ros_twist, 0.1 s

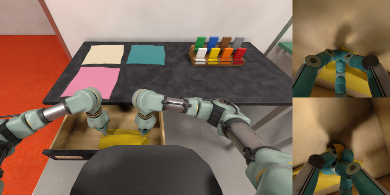R 398 5 707, 0 0 -100, -87 -50 0, 14, tips 0 3 142, -25 -13 126, 14 3 130. L 403 213 709, 0 0 -100, 87 -50 0, 0, tips 0 5 146, 6 -3 146, -10 -7 147. Base. Head 0 49. Camera 104 1 1298, 66 0 -75, 0 -100 0

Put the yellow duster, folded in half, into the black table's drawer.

right_twist: {linear: {x: 0.000, y: 0.000, z: 0.000}, angular: {x: 0.00, y: 0.00, z: 0.00}}
right_gripper: {position: 0.016}
right_thumb: {thumb_x: 0.000, thumb_y: -0.029, thumb_z: 0.019}
right_index: {index_x: 0.046, index_y: 0.027, index_z: 0.041}
right_middle: {middle_x: -0.002, middle_y: 0.053, middle_z: 0.018}
left_twist: {linear: {x: 0.000, y: 0.000, z: 0.000}, angular: {x: 0.00, y: 0.00, z: 0.00}}
left_gripper: {position: 0.027}
left_thumb: {thumb_x: 0.000, thumb_y: 0.043, thumb_z: 0.030}
left_index: {index_x: 0.033, index_y: -0.020, index_z: 0.043}
left_middle: {middle_x: -0.046, middle_y: -0.019, middle_z: 0.037}
cmd_vel: {linear: {x: 0.000, y: 0.000}, angular: {z: 0.00}}
head: {pan: 0.00, tilt: 0.00}
